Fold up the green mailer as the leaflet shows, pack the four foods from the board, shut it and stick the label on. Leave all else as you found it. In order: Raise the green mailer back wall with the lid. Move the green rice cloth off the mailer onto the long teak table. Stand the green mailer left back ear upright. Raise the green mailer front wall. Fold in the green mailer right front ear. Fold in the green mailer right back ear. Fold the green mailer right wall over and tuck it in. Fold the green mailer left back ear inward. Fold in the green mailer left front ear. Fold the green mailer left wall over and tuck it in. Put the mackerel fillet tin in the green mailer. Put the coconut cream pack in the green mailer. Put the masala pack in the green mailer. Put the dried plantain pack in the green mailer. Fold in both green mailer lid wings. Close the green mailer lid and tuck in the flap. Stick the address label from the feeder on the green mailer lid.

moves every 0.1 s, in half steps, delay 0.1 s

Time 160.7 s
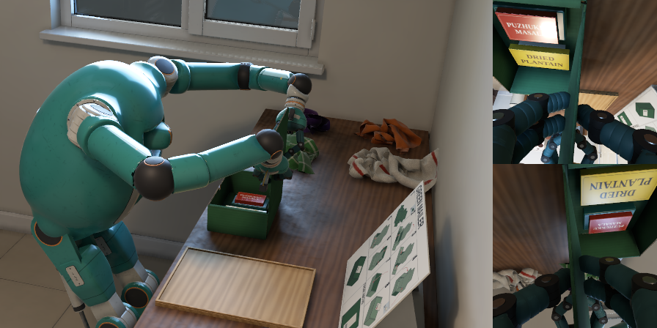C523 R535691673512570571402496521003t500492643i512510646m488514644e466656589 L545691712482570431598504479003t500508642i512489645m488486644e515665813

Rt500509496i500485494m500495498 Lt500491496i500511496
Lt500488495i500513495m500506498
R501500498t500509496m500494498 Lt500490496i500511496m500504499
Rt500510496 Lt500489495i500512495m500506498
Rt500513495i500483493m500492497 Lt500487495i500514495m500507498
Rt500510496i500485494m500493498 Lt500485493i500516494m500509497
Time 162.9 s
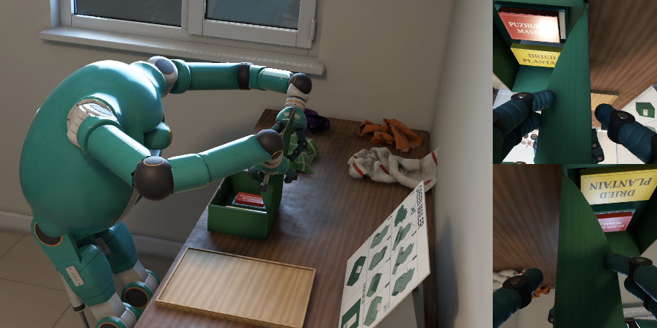C523 R535691673512570571402496521065t500462645i512536646m488551645e466656589 L544690713482570430598504479041t500527645i512474647m488462646e514665814

Rm500488501 Li500501500
Rm500490500 Lm500505500
Rm500491500
Rm500492500
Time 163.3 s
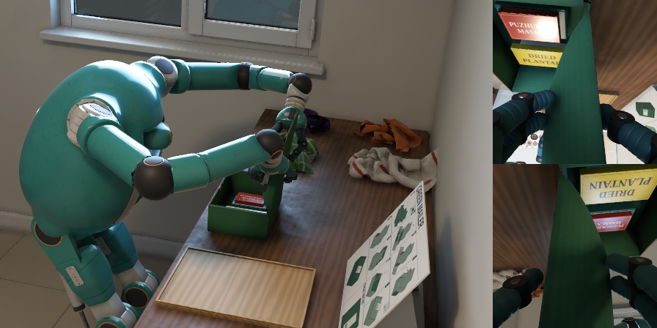C523 R535691673512570571402496521058t500462645i512536646m488539646e466656589 L544690713482570430598504479038t500527645i512475647m488468646e514665814

Rm500493500 Lm500502500
hold
Lt500495499i500504499m500504500
Lt500491498i500508498m500507499
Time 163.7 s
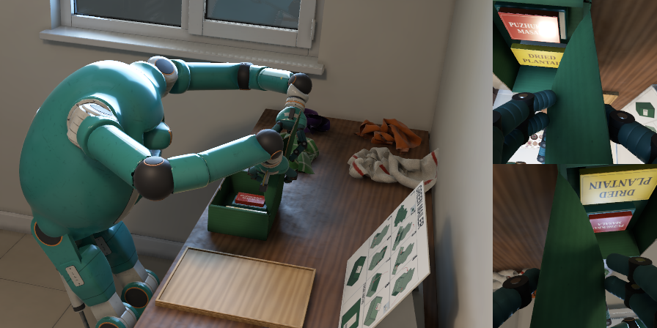C523 R535691673512570571402496521056t500462645i512536646m488534647e466656589 L544690713482570430598504479037t500527645i512475647m488469646e514665814

Rm500497500 L500500500t500493498i500506498m500506499
R499500497m500498500 Lt500494498i500504499
R499498494 L501498506t500497500
R498496492m500499500 L502496511t500499500i500500501m500502500
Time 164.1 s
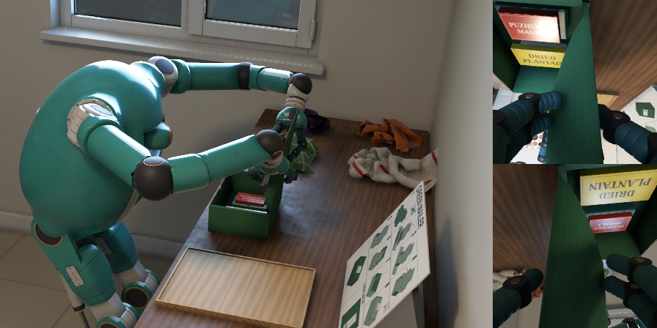C523 R535691672512570570402496521056t500462645i512536646m488534647e466656589 L544690713482570430598504479027t500522644i512482645m488473646e514665813

R496494483 L504492519t500500501i500499501m500501500
R495490471m500500499 L507490530m500501500
R493488460m500501500 L509488541t500499500
R491486454 L510486547
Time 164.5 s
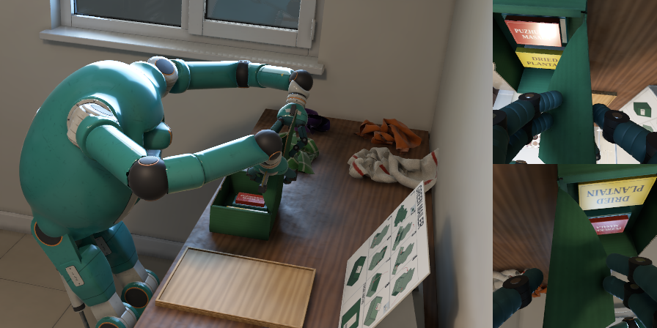C523 R534689667512570571402496521056t500462645i512536646m488534646e464655587 L546689718482570430598504479028t500522645i512481646m488473646e513664816

R491478444m500502500 L517476556
R494464432e472478484 L523464564t500505501i500494501m500502501
R501462435498496496500e482478491 L523444557502500497500t500505501
R508470446495488492500e496484500 L516428541507498493500
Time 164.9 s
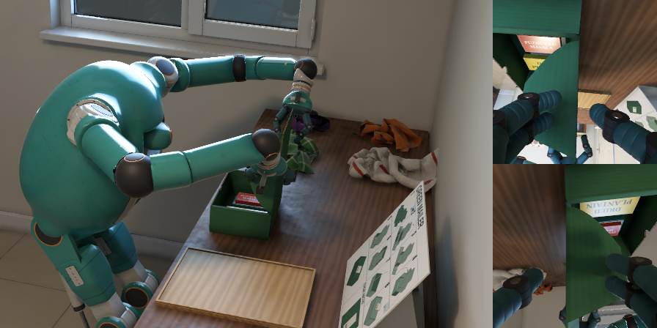C523 R533683654513570570402497521056t500462645i512536646m488535646e457652584 L550682731482570430598504479030t500523645i512479646m488474646e509660822

R519488462490478486500e515496510 L507414519512498489500
R530508483485470479500 L497406493516498486500
R537522495483464475500 L491404477520498484500
R537524498481462474500 L489406469520496484500
